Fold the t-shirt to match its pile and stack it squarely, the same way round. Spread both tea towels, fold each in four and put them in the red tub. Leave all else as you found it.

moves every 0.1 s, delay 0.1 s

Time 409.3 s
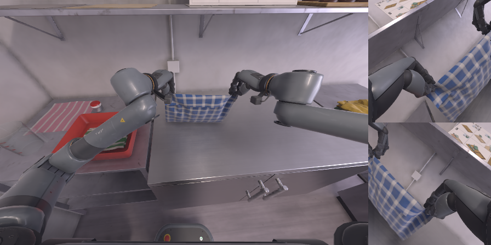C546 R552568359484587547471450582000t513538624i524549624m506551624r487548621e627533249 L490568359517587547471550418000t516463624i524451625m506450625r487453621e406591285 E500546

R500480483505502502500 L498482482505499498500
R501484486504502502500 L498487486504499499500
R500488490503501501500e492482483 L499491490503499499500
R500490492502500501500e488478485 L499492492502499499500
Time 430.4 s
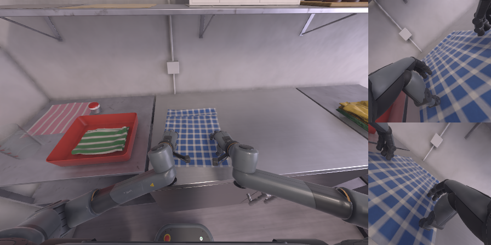C546 R542632337496596527486472595064t517507623i527587625m506587625r484587621e624582253 L490632338502596528496528404064t517494624i527413625m506413625r484413621e410613259 E500546

R500506499 L500504500
R500505500 L500506499
hold
hold
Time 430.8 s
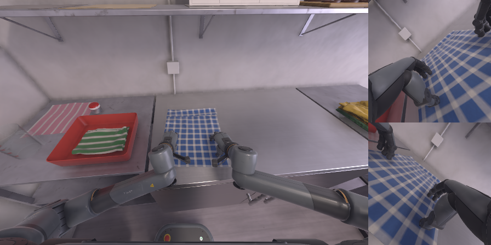C546 R542634337496596527486472595063t517508623i527587625m506587625r484587621e624583253 L491633338502596528496528404062t516492624i527413625m506413625r484413621e409612260 E500546

Lt501502500
L499505502500500501500
Lt501503500
Rt501499501
L499505500t501503500
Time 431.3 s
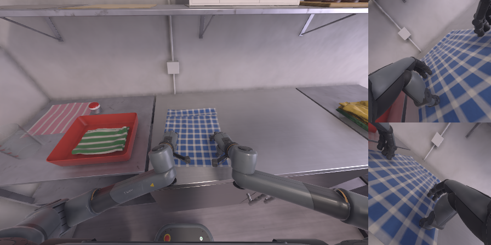C546 R542634337496596527486473595063t516508623i527587625m506587625r484587621e624583253 L490633338501596528495528404062t517492623i527413625m506413625r484413621e409612260 E500546

R500503498t501498501e501497500 L500505497500500500500
R501503494e502496498 L500505492
R501503491499500499500e502498495 L500505488499500500500t500505500
R501503488e502499494 L500505485
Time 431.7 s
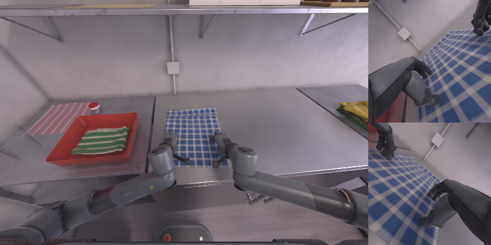C546 R542633335496596527486473595061t517509624i527587625m506587625r484587621e624582252 L491633337501596527495527404060t517490623i527413625m506413625r484413621e409612259 E500546

R501503487499500500500t500495499 L501505484499500500500t500508500
R501503486 L501505482
R501503487499500500500t500495499 L501505483499500500500t500509500
R501503488498500500500 L500505484499500501500
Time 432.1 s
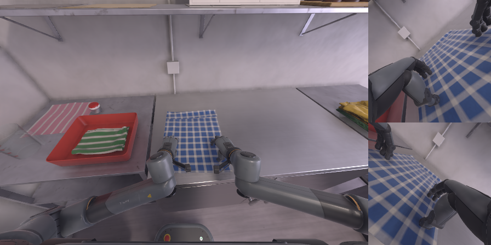C546 R542634330496597526485474595062t517508624i527587625m506587625r484587621e626580250 L491633330502597526495526403060t517490623i527413625m506413625r484413621e408613256 E500546

R501503490t500495500 L500505486499500501500t500509500
R501503492t500496500 L500506489499500500500
L500506494
R501503499
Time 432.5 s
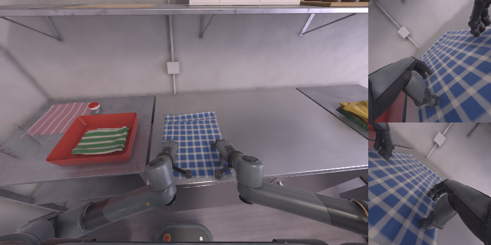C546 R542634325496597524485476596064t517506623i527587625m506587625r484587621e626579247 L491633324502597524495524403063t517493624i527413625m506413625r484413621e408614253 E500546

hold
hold
R501500497499501499500t500497500 L499503497
R498498495499500499500t500501500i500498500m500497500r500497500e500504495 L499501494500500501500t501502500i500503500m500503500r500502500
R491494494500498501500t500509500i499492500m500492500r501491500e486538473 L499498494t500493500i499509500m500509500r501508500
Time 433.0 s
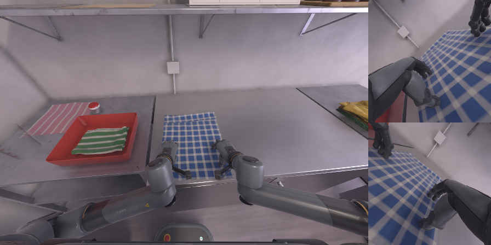C546 R542634324497597522486477596066t517505623i527587625m506587625r484587621e626579247 L491633323502597523495523403066t517496624i527413625m506413625r484413621e408614252 E500546

R496491495500500501500t500513500i499489500m500488500r501488500e466570444 L499495494500500500500t500489500i499512500m500512500r501511500
R501492497t500512500i499489500m500488500r501488500e443581435 L499493495t500489500i499512500m500512500r501512500
R503494498t500511500i499488500m500488500r501488500e425572440 L499494497499500500500t500490500i499512500m500513500r501512500
R507497499500502498500t500510500i499487500m500488500r501488500e421554452 L499496499t500490500i499512500m500513500r501512500
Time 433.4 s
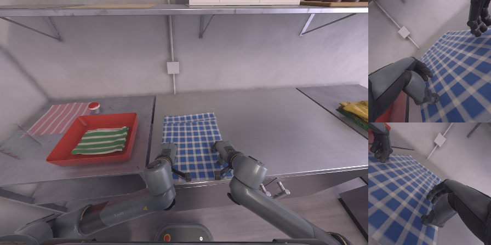C546 R541630323495597522486477596041t517517624i526575625m506574625r485574621e613603228 L490631320501597523495523403042t517485624i526426625m506426625r485425621e407614251 E500546

R507498502499503498500t500509500i499489500m500490500r501490500e447528477 L500496502499499500500t500490500i499508500m500506500r501511500
R504497506498502499500t500510500m500495500r500495500e475513501 L501496506498499500500t500489500i499506500m500505500r501506500
R502497512497501500500t500503499i500496499m500498499r500497500 L501497511497499500500t500499499i500502499m500502499r500504500
R502497518497502500500t500499500i500499500m500499500r500499500 L501497517497499500500t501491497i499508498m500506498
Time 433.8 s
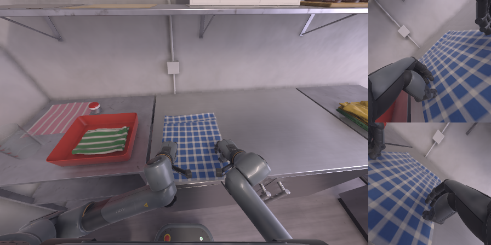C546 R544629324498598520488480597018t517528624i525563625m506563625r486563621e590618217 L491629322501598520496520402020t517473624i525437625m506436625r486437621e409614253 E500546

R501496524498502499500t500502500m500499500 L500497524498499500500t500497500i500501500m500501500e507498518
R500496530498502499500t501508499i500496499m500498500 L499497530498498500500e508497521
R500496536497502500500t500501500i500499500m500499500 L499497535497498500500t499499501e510497523
R501497540497502500500t500501500 L500497539497498500500t500496499i500502499m500501499e512496524
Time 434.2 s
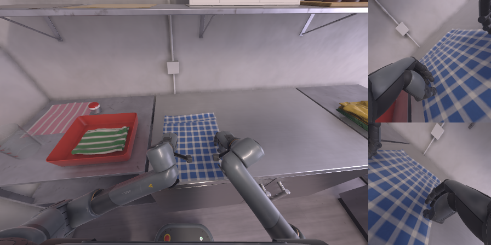C546 R544628335499599516491484598012t517532623i525560624m506562624r486562621e588622230 L491628333500599516498516401015t517470624i525439624m506438625r486438621e412614260 E500546

R502498543497502500500i500502500 L500497541497499500500t500498500i500499500m500500499e512494525
R502498544498502500500i500501500 L499497542497499500500i500499500e512493525
R502497543498502500500 L499498542498498500500m500499501e513492524
R501498542497502500500 L499498541498498500500e513490524
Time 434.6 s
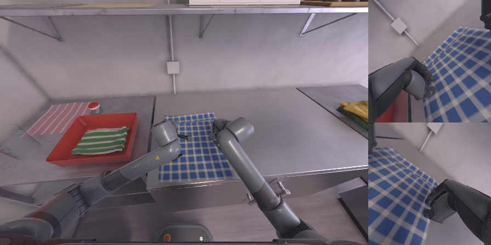C546 R545627351499599512494488599014t517531623i525561624m506561625r486562621e584622250 L490627348500599511499511401012t517468623i525439624m506439624r486438621e417611271 E500546

R501499539497502499500 L499498538498499500500
R501499536498502499500 L499499534498499499500
R501499530498501500500 L499499528498499499500
R501499524498501500500 L499499523498499500500
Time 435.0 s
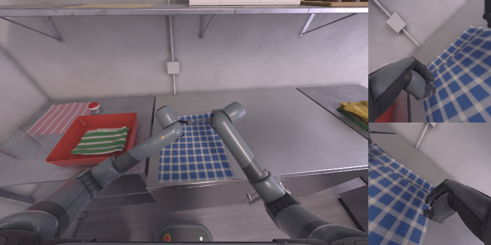C546 R545627370500600506497494600014t517531623i525562625m506562625r486562621e581617266 L490627366500600507502507400013t517468624i525438624m506438625r486438621e423607281 E500546

R501500521499501500500 L499500520498499500500
R502502520499500500500 L499502518498499500500
R502503518498500500500 L499503516498500500500
R501503516498500500500 L499502515498500500500
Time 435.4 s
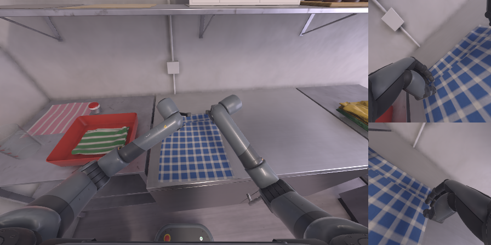C546 R545627378500600503497497600014t517531623i525562625m506562625r486562621e578613275 L490627374500600503503503400013t517468624i525438624m506438625r486438621e427604286 E500546

R501503514498500500500 L499503513
R501502512 L499503511499500500500
R500502511499500500500 L499503509498500500500
R500503509 L499502509
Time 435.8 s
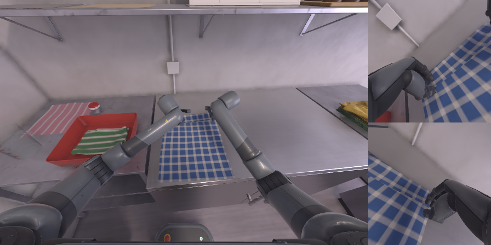C546 R546628385500600500497500600014t517531623i525562625m506562625r486562621e577610281 L490629380500600500503500400013t517468624i525438624m506438625r486438621e430602290 E500546

R500503508499500500500 L499503508499500500500
R501503506 L499503506
R500501504
hold
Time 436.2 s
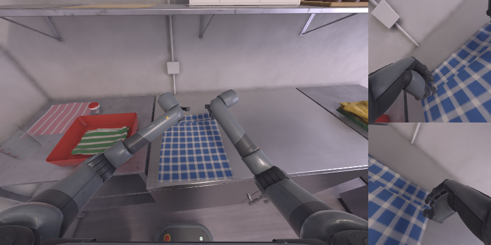C546 R546630388500600498497502600014t517531623i525562625m506562625r486562621e575608284 L489630383500600498503498400013t517468624i525438624m506438625r486438621e432600291 E500546

hold
hold
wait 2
R501501500
hold
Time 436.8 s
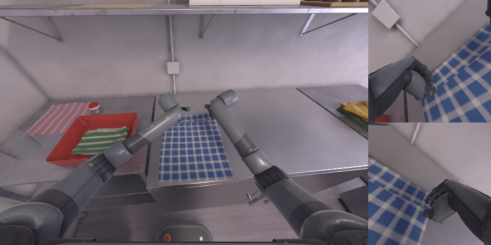C546 R546630389500600498497502600014t517531623i525562625m506562625r486562621e575608284 L489630383500600499503499400013t517468624i525438624m506438625r486438621e432600292 E500546

hold
R498502500 L499502498
R496504499 L497504497
R494506499 L495506496
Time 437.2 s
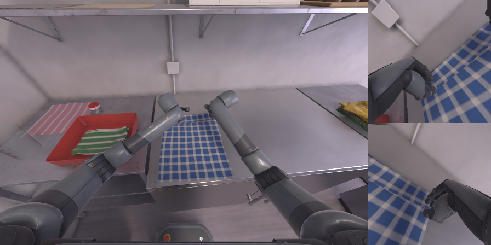C546 R546631389500600498497502600014t517531623i525562625m506562625r486562621e575608284 L489631383500600498503499400013t517468624i525438624m506438625r486438621e431601291 E500546

R494507500 L495507495
R495508500 L496508496
R497508500 L497508498
R499508500 L499507499
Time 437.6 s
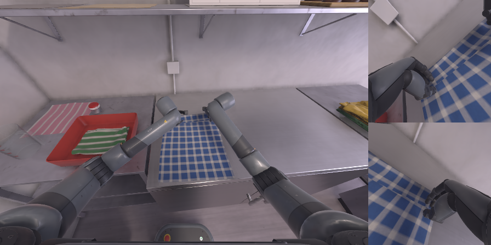C546 R544634389500600498497502600014t517531623i525562625m506562625r486562621e574609284 L487634381500600499503499400013t517468624i525438624m506438625r486438621e430602289 E500546

R500507500 L500507499
R500506500 L500506499
R499505499 L500504500
Ri500501500 L500505500
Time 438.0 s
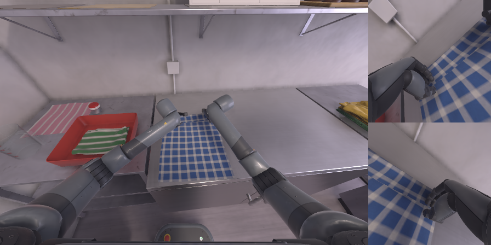C546 R543636389500600499497501600014t517531623i525561624m506561624r486562621e574609283 L487636381500600499503499400013t517468624i525438624m506438625r486438621e429603288 E500546

Rm500501500
Li500500501
hold
Rt500498500i500504501m500504501r500502500 Lt500503500i500496501m500497500r500497500
R500504501i500505501m500505501 Lm500496500
R500504502t500497500i501506501m500506501r500503500 L500505501
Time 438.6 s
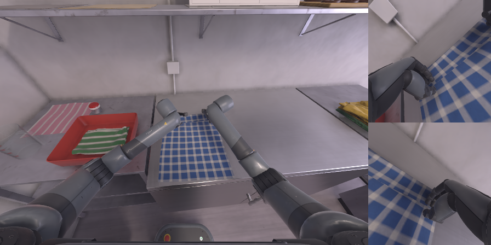C546 R543636389500600499497501600014t517531623i525561624m506562624r486563621e574609283 L487636382500600500503500400013t517468624i525439625m506438625r486438621e429603289 E500546

R500504503t500496501i501508501m500507501r500504500 L500504503t500504500i501492501m500494500r500496500
R501505504t500497500i501508500 L500504504t500502500r500498500
R501505504t500495500i501510500m500508500r500505500 L500504504t500505500i501488500m500492500r500495500
R500505504t500498500i501507501m500506501r500502500 L499504504t500502500i501491500m500498500r500498500
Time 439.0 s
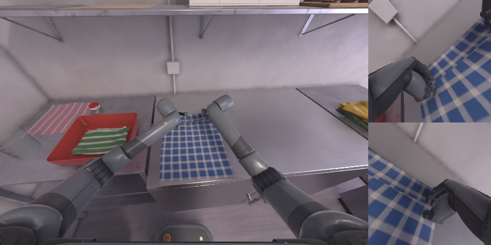C546 R543636390500600499497501600023t517527624i525567624m506567625r486567621e573609284 L487636383500600499503499400022t517472624i525435625m506432624r486433621e430603289 E500546

R500504504t500495500i501510501m500509500r500505500 L499504504t500506500i501488500m500497500r500495500
R500504504 L499504504t500504500
R501505504t500494500i501510500m500509500r499506500 L500504505t500506500i501488500m500495500r499494499e499496504
R501505504t500497500m500505500r500503500 L500504505t500503500i501491501m500496501r500497499e499496504
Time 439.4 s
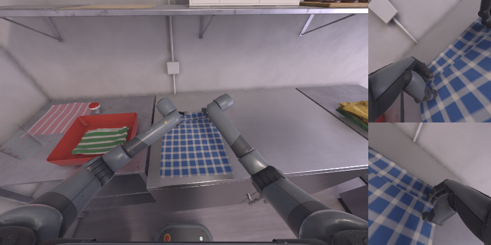C546 R543636391500600499497501600036t517523624i526575625m506575624r485572621e573608285 L487636384500600499503499400033t517477624i526426624m506428624r485429621e430603290 E500546

R500505504t500495500i501509500m500507500r500505500 L499504504t500506500i501489501m500493501r500495500e501498502
R500504504t500496500 L500504504t500504500i501493501m500494501
R500504503t500494500i501508500m500506500r500505500 L500504504t500506500i501491500m500492500r499494500
R500504504t500495500m500505501r500504500 L499504504i501494500r500496500
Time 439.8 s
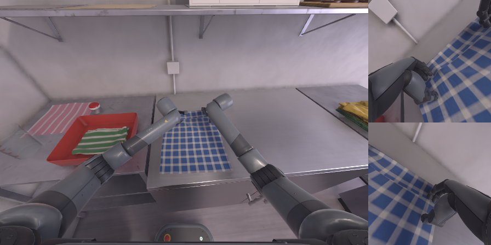C546 R543636393500600499497501600048t517518624i527582625m506582624r485577621e572608286 L487636385500600500503500400046t517483624i527418625m506421625r485424621e430601291 E500546

R500504504t500494500i501506499m500505500r500505500 L499504504t500506500i501492499m500493500r500495500
R501504504t500495500i501505500m500505501r500505500 L500504504m500494500r500496500
R501504504t500495500i501505500m500506500r500505500 L500504504t500506500i501493499m500493500r500495500
R501504504t500496500r500504500 L500504504m500494500r500496500
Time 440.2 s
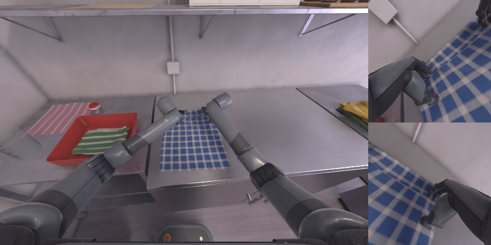C546 R543636394500600499497501600060t517511624i527589624m506587624r484582621e572607287 L487636386500600500503500400059t517488624i527411624m506414624r484418621e431601292 E500546

R500504503t500495500i500504500m500506501r500505500 L500504504t500505500i500496500m500493500r500495500
R500504503t500495500i500504500m500506501r500504500 L500503504t500504500m500494500r500496500
R500504504t500495500i500504500m500507501r500505500 L499503504t500505500i500496500m500493500r500495500
R501504504498500500500t500496500i500504500m500507500r500504500 L499503504t500504500r500496500
